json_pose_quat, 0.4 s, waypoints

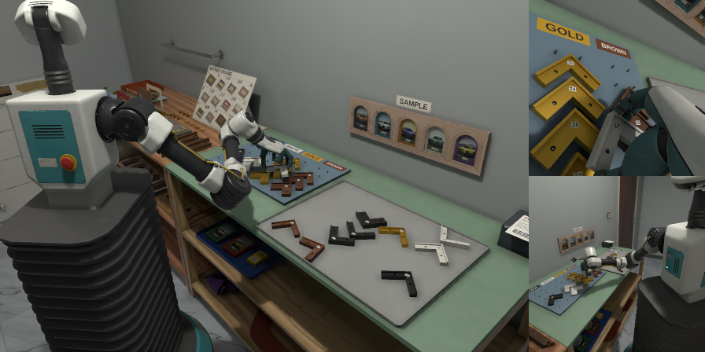R 405 -516 61, 0 -3 -100, 21 -98 3, 69, tips 15 6 125, 24 90 126, 7 90 125, -10 43 56, -22 41 51. Base. Camera -938 -676 754, 87 13 -47, 12 -99 -6
{"arm": {"position": [0.405, -0.516, 0.061], "rotation": [0.016, 0.994, 0.107, -0.001], "gripper": 0.069, "thumb": [0.015, 0.006, 0.125], "index": [0.024, 0.090, 0.126], "middle": [0.007, 0.090, 0.125], "ring": [-0.010, 0.043, 0.056], "little": [-0.022, 0.041, 0.051]}, "base": [0.000, 0.000, 0.000]}

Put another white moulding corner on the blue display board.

{"arm": {"position": [0.404, -0.516, 0.061], "rotation": [0.016, 0.994, 0.106, 0.000], "gripper": 0.054, "thumb": [0.017, 0.041, 0.119], "index": [0.023, 0.071, 0.125], "middle": [0.006, 0.072, 0.122], "ring": [-0.010, 0.044, 0.056], "little": [-0.021, 0.041, 0.051]}, "base": [0.032, 0.018, 0.100]}
